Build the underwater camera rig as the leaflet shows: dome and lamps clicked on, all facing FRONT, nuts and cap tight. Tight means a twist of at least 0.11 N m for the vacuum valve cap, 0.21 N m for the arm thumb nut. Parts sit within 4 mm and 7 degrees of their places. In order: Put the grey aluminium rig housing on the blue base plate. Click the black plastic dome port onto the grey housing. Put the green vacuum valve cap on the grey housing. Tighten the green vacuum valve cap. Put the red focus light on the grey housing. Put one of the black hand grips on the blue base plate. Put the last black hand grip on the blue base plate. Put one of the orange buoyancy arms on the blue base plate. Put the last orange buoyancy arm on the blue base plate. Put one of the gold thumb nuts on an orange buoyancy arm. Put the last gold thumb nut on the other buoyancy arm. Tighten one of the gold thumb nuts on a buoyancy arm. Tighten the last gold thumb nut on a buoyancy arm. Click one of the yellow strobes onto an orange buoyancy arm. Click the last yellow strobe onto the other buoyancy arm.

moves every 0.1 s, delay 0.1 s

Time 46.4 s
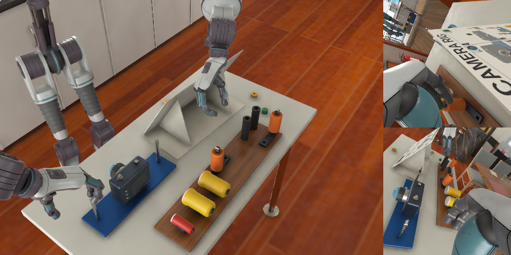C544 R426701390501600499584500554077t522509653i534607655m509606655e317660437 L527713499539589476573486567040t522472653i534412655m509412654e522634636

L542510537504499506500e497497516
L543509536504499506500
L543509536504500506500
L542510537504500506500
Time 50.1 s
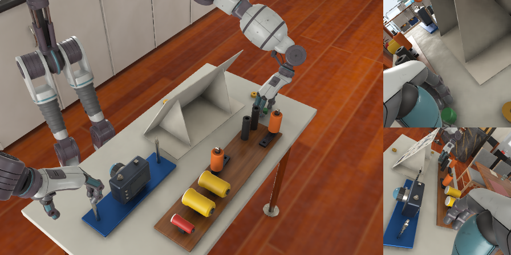C544 R426702390501600500584500554077t522509653i534607655m509606655e317660437 L579762548500600500573500569038t521472653i534413655m509413654e517659614

Lt500493499i500503499m500503499
Lt502477494i499509497m500509497
Lt504464487i498516495m499515494
Lt504464485i498518494m499517493
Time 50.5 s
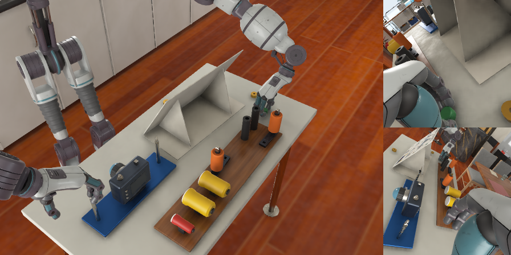C544 R426701390501600499584500554077t522509653i534607655m509606655e317660437 L580762549501600500573500569022t521463653i533421654m509420653e517659614

L499500500t504468487i497518494
L499498500t504468486i497518493m499516493
L500493500t504469488i497518494
L500481500t503471488i498517494m499515494
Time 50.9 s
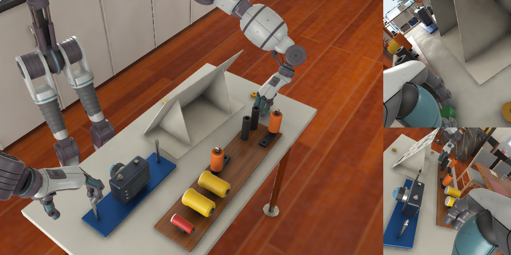C544 R426701390501600499584500554077t522509653i534607655m509606655e317660437 L579761548500600499573500569016t522459652i533422654m508422653e517659614

L500469501t503473490i498516495m500513495e507478520
L500457501t503476491i498514495m500512495e508472525
L500450500t502479493i498512496m500511496e507471525
L497449497500499501500t502481493i498511496m500510496e505473525
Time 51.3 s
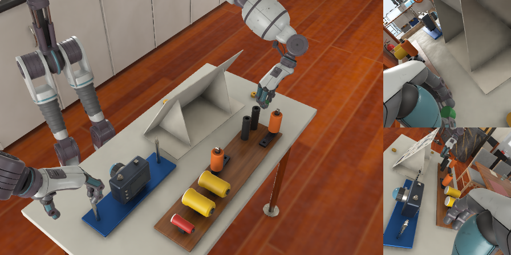C544 R426701390501600499584500554077t522509653i534607655m509606655e317659437 L579748548501600499573500569016t521459652i534423654m509422653e520651622

L492452492500497501500t502482495i498510497m500509497
L483462482500493501500t502483495
L474473473500490501500t502482494
L466482465500487500500
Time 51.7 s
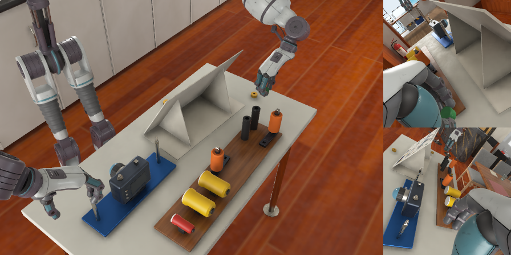C544 R426701390501600500584500554077t522509653i534607655m509606655e317660437 L575730544501600500568500573017t521460652i534423654m509422654e521641632

L462486460499485500500e499489515
L459488458499484500500e500489511
L459488458499484501500e500491506
L459489458499484501500e501494502
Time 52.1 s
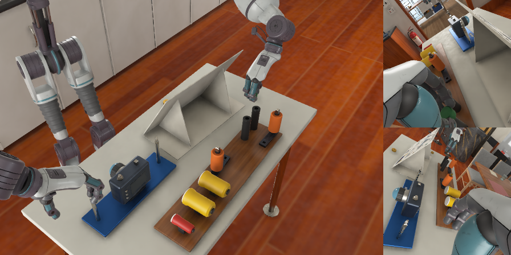C544 R426701390501600499584500554077t522509653i534607655m509606655e317659437 L559725528501600501552499586017t521460652i534423654m509422654e521637638

L460488458498484500500e501493499
L459489459498484500500e502493495
L459489458499484500500e503493490
L459489458499484500500e504493485
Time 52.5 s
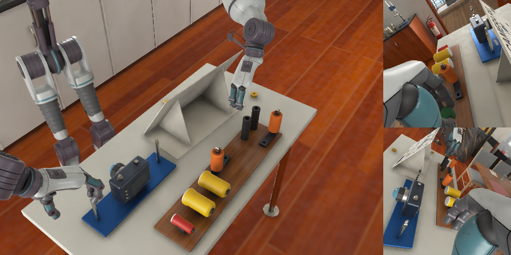C544 R426701390501600499584500554077t522509653i534607655m509606655e317659437 L543720512500600500531500595017t521460652i534423654m509422654e522634637

L459489457499485500500e505493481
L459487457499485500500e504493477
L459489458499484500500e504496473
L459488458499484500500e503498470
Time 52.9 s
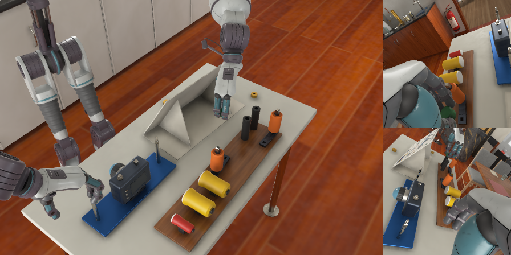C544 R426702390501600500584500554077t522509653i534607655m509606655e317660437 L526716495500600500510500600017t521460652i534423654m509422654e524631629

L459490459499484500500e502501466
L459489458500484500500e501504462
L460488458499484500500e499506459
L458493460500484500500e498510456
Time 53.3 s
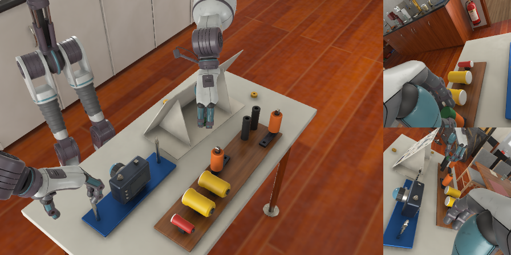C544 R426701390501600499584500554077t522509653i534607655m509606655e317659437 L510711478500600500487500599017t521460652i534423654m509422654e524631616

L456498463500484500500e495513454
L453504467500484499500t503482494i498510497m499509496e492517453
L452510470500484499500e489519452
L450515473500484499500e486522450
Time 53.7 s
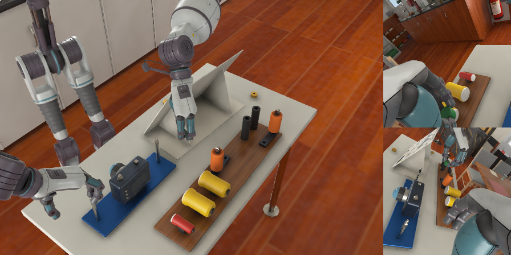C544 R426701390501600499584500554077t522509653i534607655m509606655e317659437 L495710465500600500468500595017t521460652i534423654m509422654e523635598

L449517473500484500500e483523448
L449516473500484500500t503480494i498511497m500510496e479523447
L449516473500484499500e475523445
L448517474500484499500e470523445
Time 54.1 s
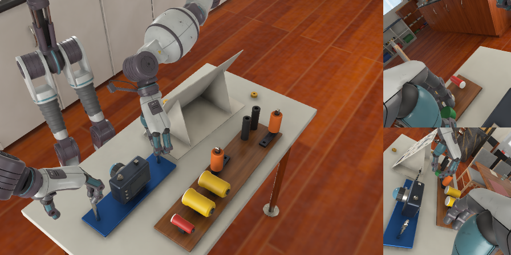C544 R426701390501600499584500554077t522509653i534607655m509606655e317660437 L472716452499600499445500584017t522460652i534423654m509423653e516644577

L449517474501484499500e466523445
L452515475501485499500t502482494m499509496e465521448
L457515478501487499500e465519454
L468513484500490499500t502483495i498510497m500508497e473515467
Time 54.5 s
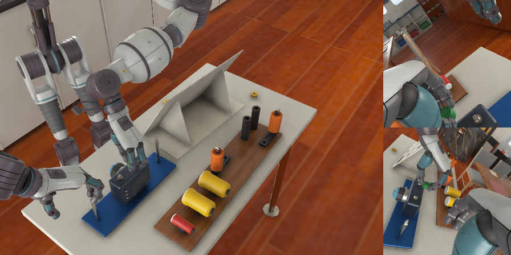C544 R426701390501600499584500554077t522509653i534607655m509606655e317659437 L453722442500600499429500570017t522460652i533423654m509423653e503653556

L480506490500494500500
L491504497500497500500
Lt502484495
Li499509497m499507497
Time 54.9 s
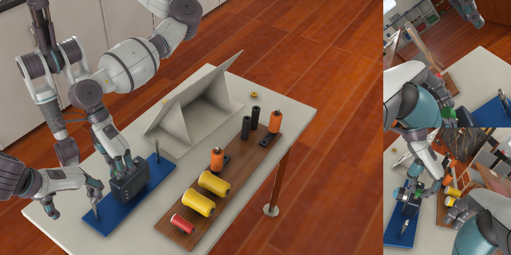C544 R426702390501600500584500554077t522509653i534607655m509606655e317660437 L445725438500600499423501564017t522460653i533423654m509423653e495657546

hold
hold
Le501493498
Le503481494
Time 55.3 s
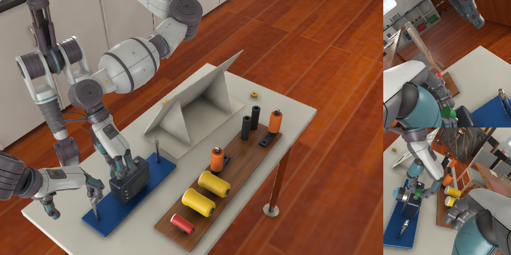C544 R426701390501600499584500554077t522509653i534607655m509606655e317660437 L445725438500600499423501564017t522460653i533423654m508423653e495657546

Le504472490
Le504469489
Le502469489
Le501469489
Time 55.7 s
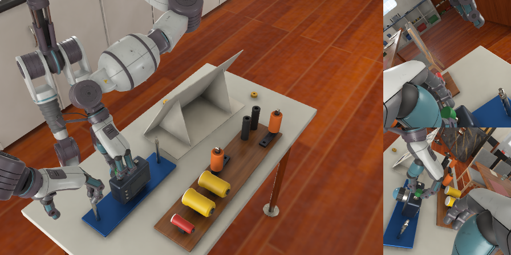C544 R426702390501600500584500554077t522509653i534607655m509606655e317660437 L445725438501600499423501564017t522460653i533423654m508423653e496648543

Le500477492
hold
hold
hold
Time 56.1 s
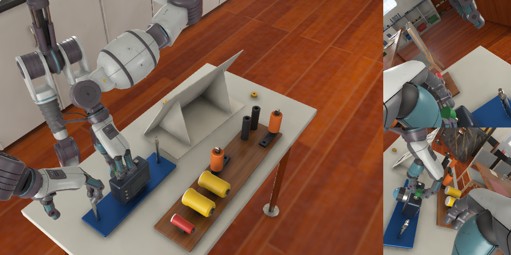C544 R426702390501600500584500554077t522509653i534607655m509606655e317660437 L445725438500600499423501564017t522460653i533423654m508423653e497639540

hold
hold
L500501500
L500502500499500500500
L500504501498500501500t501483495i499510497
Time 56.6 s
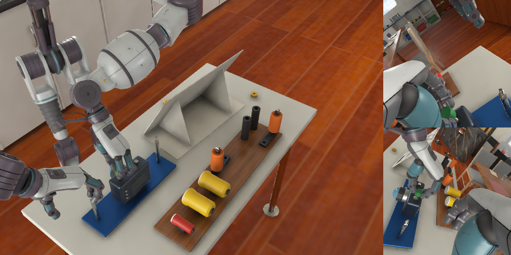C544 R426701390501600499584500554077t522509653i534607655m509606655e317660437 L445725438500600499423501564017t522460653i533423654m508423653e497639540

L499505501
L499506501
L499506500
L500508500
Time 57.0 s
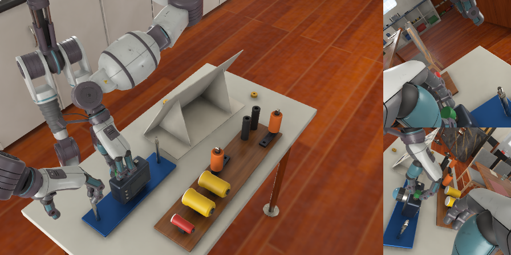C544 R426701390501600499584500554077t522509653i534607655m509606655e317660437 L445727438499600498423501564017t521460653i534423654m508423653e497641541

L500508500499500500500
L500506500t502484495
L500503500
L500503500
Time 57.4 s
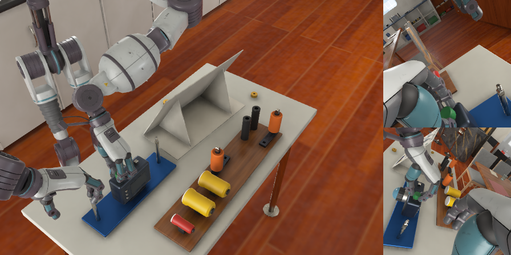C544 R426701390501600499584500554077t522509653i534607655m509606655e317660437 L445730438499600497423502564017t521460653i534423654m508423653e497643541

hold
hold
L501502499502501500500
L501502498503504499500
L501502498503512499500e504491502
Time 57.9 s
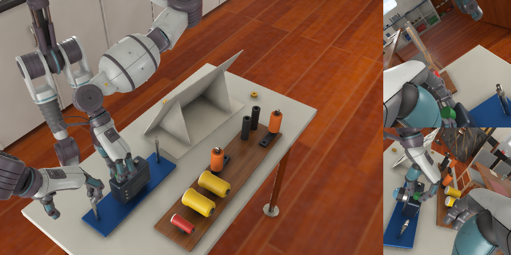C544 R426702390501600499584500554077t522509653i534607655m509606655e317660437 L445730438499600497424501565017t521461653i534424654m508423653e497643541

L501502498501522500500t502482495i498509497
L502502499501536500500e519483520
L502503499500547500500e522479524
L501502499500550501500t503481494
